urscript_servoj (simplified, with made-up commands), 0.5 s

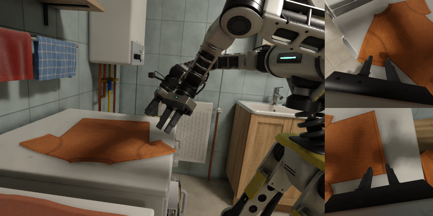R joints 85 54 -99 107 -128 60 64, 537 -231 913, 56 2 -83, 4 -100 0, 36. L joints 107 -9 -124 87 -99 76 131, 472 -14 912, 47 31 -83, 56 -83 0, 36. Torso joints 414. Base. Camera 507 627 1120, -4 -98 -22, -100 2 8
right: servoj([1.4774, 0.9435, -1.7289, 1.8708, -2.2352, 1.0389, 1.1100])
right: rq_move(172)
left: servoj([1.8647, -0.1556, -2.1712, 1.5262, -1.7239, 1.3205, 2.2930])
left: rq_move(172)
set_torso([0.414])
set_base([0.000, 0.000, 0.0000])

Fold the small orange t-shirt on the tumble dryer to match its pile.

right: servoj([1.3989, 0.9158, -1.7557, 1.8258, -2.3256, 0.9733, 1.1559])
left: servoj([1.7243, -0.1395, -2.1643, 1.4876, -1.8561, 1.3449, 2.3161])
set_base([0.000, 0.000, 0.0004])
